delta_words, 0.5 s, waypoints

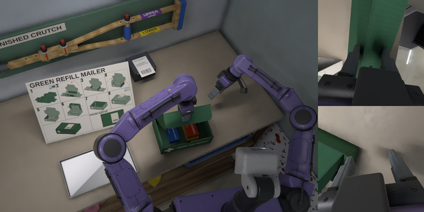R 351 1202 809, -36 93 -12, 66 34 67, 72. L 178 1104 636, 11 99 6, 29 2 -96, 45. Base. Camera 2110, 6 85 52, 100 -7 0

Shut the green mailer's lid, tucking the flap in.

R left 11 down 25 away 2 tipnear 3 cw 17 tipright 17 open 5 L right 6 down 19 near 19 tipaway 5 tipleft 4 close 1 B500500500
